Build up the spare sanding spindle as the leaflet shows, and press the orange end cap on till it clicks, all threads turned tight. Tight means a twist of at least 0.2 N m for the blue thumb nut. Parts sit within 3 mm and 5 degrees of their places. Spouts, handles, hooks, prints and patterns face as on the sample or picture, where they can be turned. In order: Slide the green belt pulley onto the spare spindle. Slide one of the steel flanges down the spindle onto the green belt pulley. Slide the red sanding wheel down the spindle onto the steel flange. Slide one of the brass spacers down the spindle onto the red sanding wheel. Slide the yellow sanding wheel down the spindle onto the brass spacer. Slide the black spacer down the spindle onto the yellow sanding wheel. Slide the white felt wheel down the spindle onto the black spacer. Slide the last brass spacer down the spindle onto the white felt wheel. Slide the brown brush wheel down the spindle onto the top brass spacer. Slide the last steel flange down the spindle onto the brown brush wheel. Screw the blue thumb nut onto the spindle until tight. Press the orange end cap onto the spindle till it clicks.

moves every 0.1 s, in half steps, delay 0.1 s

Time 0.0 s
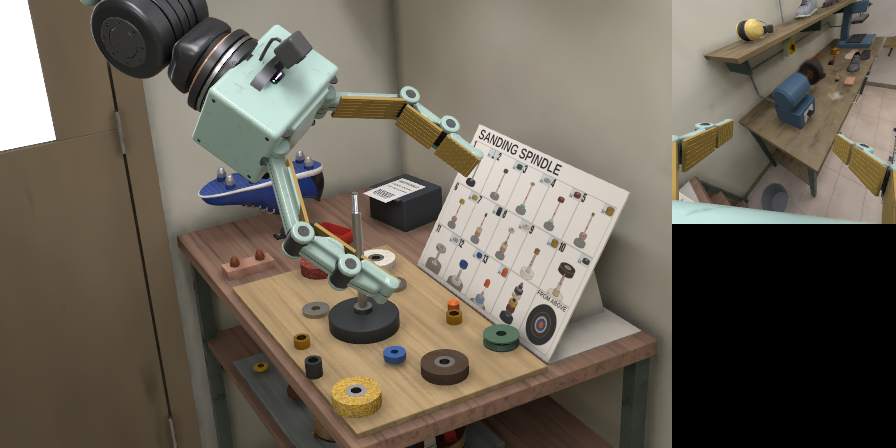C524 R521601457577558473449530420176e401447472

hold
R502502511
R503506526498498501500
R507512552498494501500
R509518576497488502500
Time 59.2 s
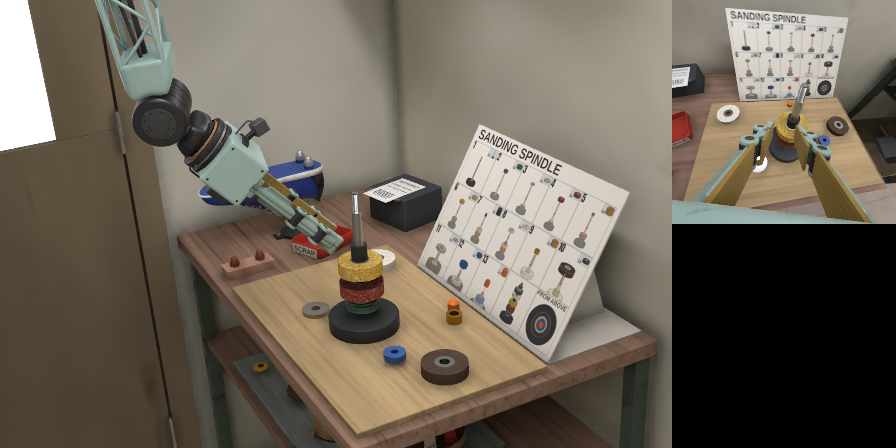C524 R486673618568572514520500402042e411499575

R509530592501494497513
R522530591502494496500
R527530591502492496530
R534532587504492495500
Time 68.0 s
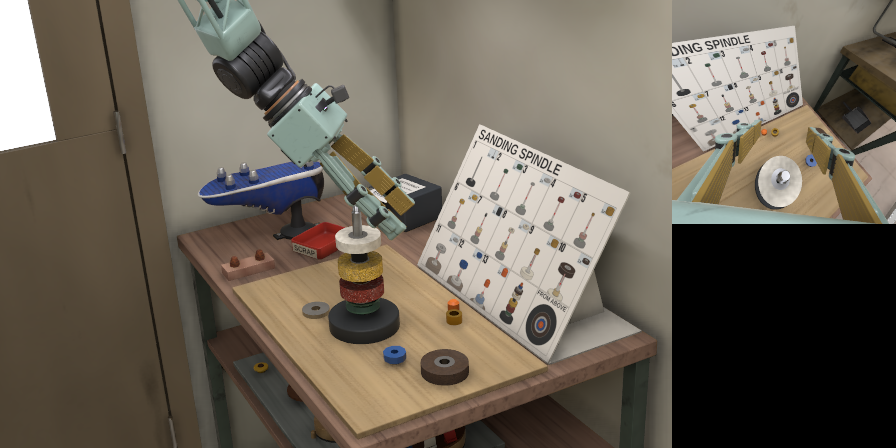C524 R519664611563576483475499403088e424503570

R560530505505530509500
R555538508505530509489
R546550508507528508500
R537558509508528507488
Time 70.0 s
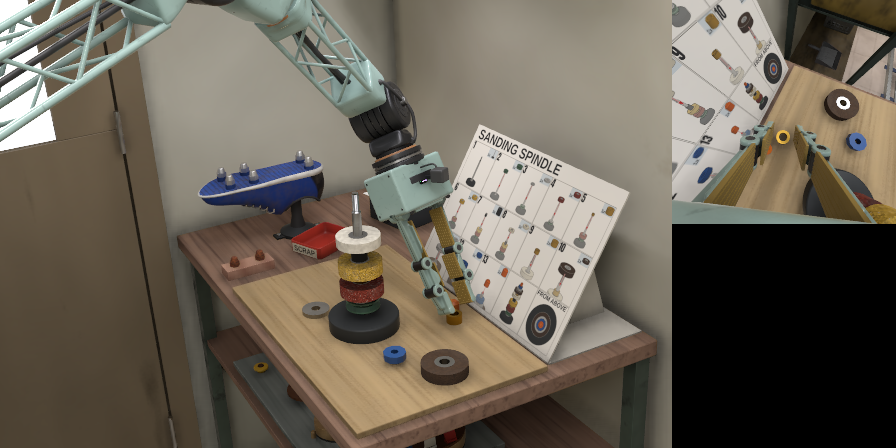C524 R540706612531588465425500434040e454552578

R502518499
hold
R500500500
R500500500500500500483
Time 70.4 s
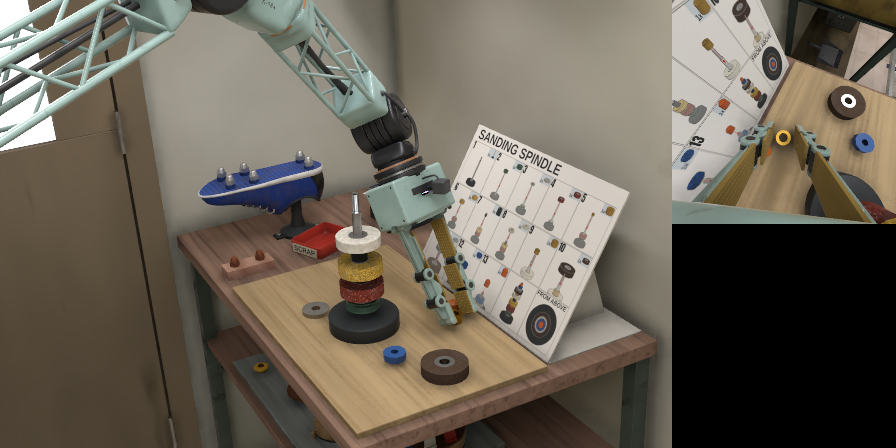C524 R541710612531588465425500434040e455555578

hold
hold
hold
hold
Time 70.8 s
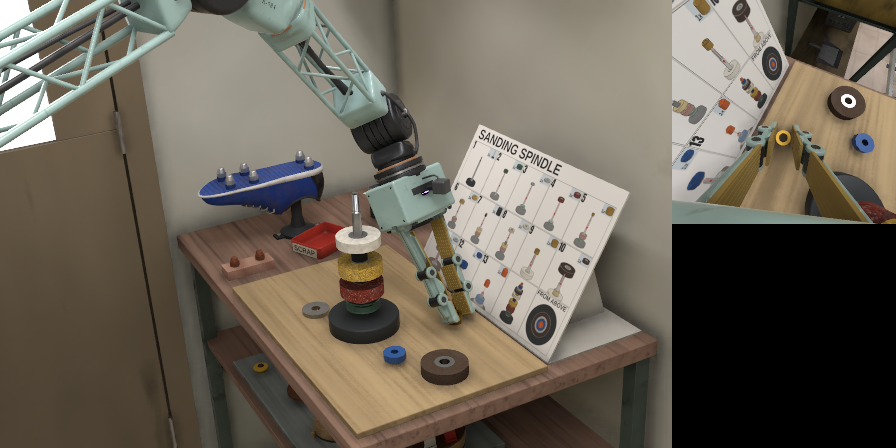C524 R541710612531588465425500434027e455555578

hold
R500500500500500500495
hold
hold
R500484500
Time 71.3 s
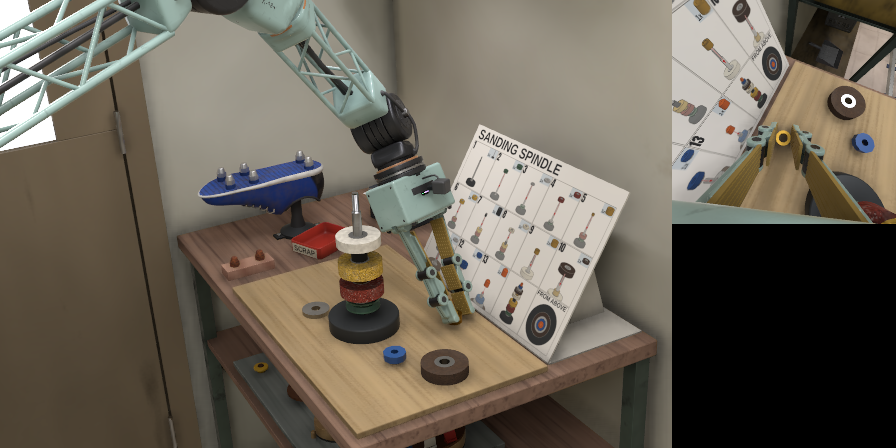C524 R541710612531588465425500434026e455555578

R498464501500498500500
R492436509500494500500
R485418518498490501500
R476408518498486501500
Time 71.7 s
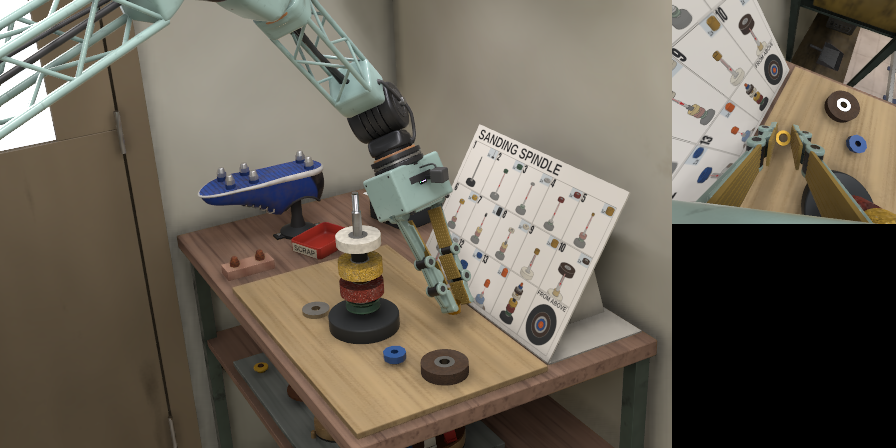C524 R540702612533588466427501432026e453548577

R473404518498484501500
R467402514499482503500
R463402512499480503500
R461404504498480501500
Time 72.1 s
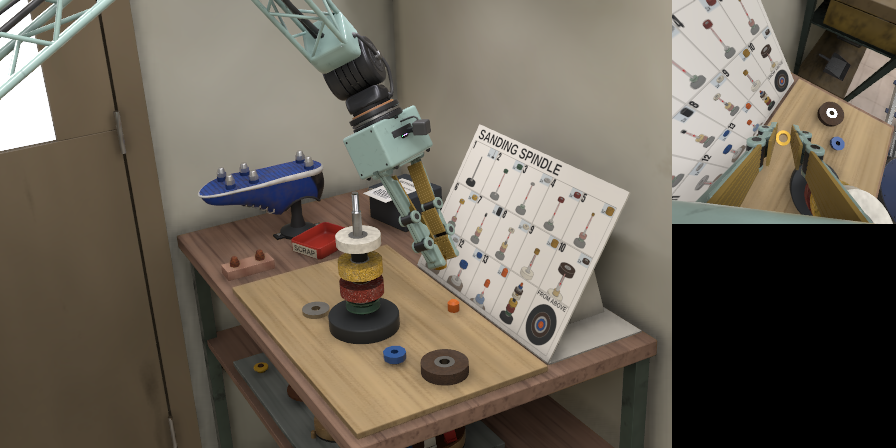C524 R534682616537588471436501423026e445529574

R458406499498482501500
R452408493498482504500
R448410490498480504500
R441416490498482504500
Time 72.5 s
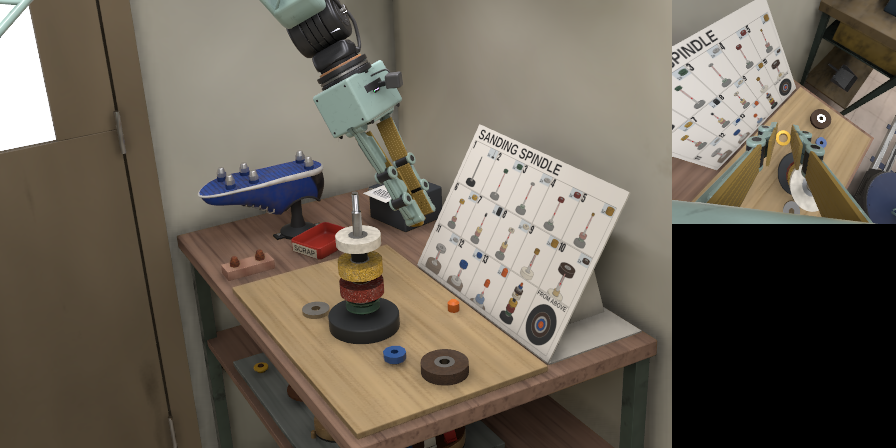C524 R525661616541588477449501414026e434508567

R435424487498484501500
R429440488497486502500
R428460491498488504500
R445486497498492504500
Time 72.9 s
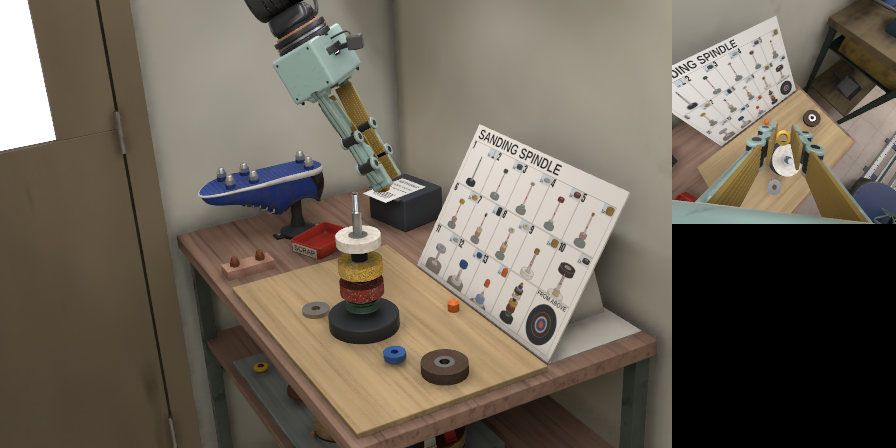C524 R511645614545588483462502407026e421490559

R465504499498496504500
R483508503
hold
hold
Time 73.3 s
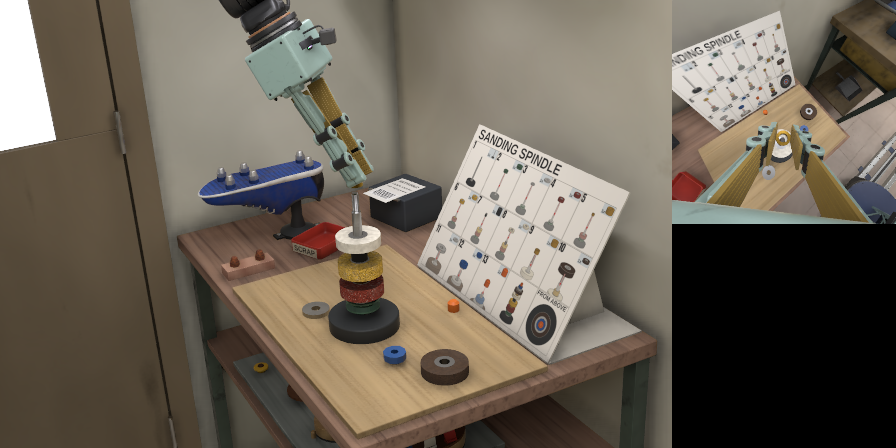C524 R502644613544588484466500406026e416486558

hold
R500514500
R500528500
R503538501
